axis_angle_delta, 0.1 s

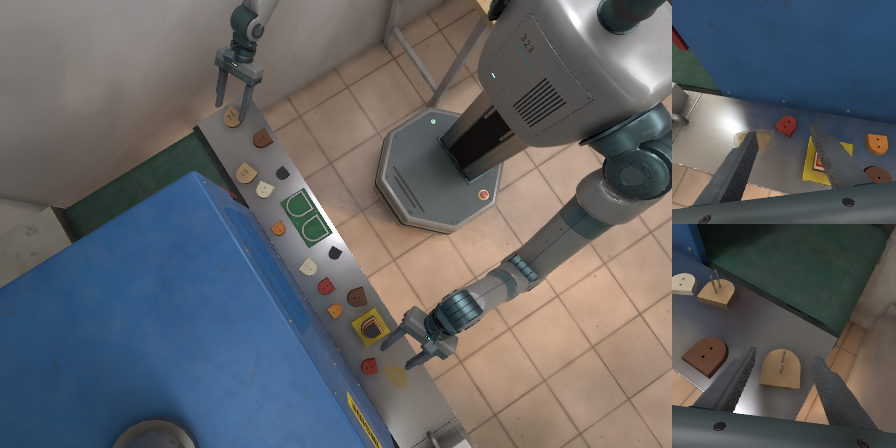R 657 -476 55, 62 31 -72, 44 -90 0, 72. L 632 379 162, 64 24 -73, 35 -94 0, 68. Base. Camera 640 79 1143, -6 -8 -100, -84 54 1

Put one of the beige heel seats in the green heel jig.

right position: 0.5 0.3 -2.7; rotation: -0.71 -0.18 -0.68 0.1
left position: 0.0 0.0 0.0
base: 0.0 0.0 0.0
